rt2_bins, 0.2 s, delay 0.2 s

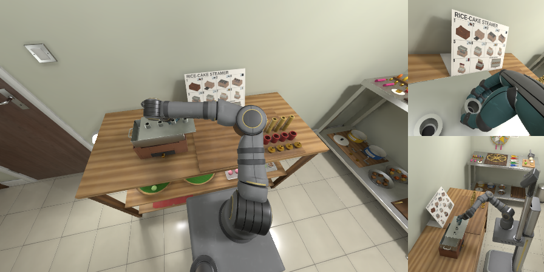R 511 197 230, 26 21 -94, 56 -82 -3, 19, tips 11 19 104, 19 49 105, 5 52 105. Base. Camera 14 144 710, 61 -13 -79, -20 -98 0

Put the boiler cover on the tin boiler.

0 124 138 123 128 129 128 243 128 128 128 128 128 128 128 128 128 128 128 128
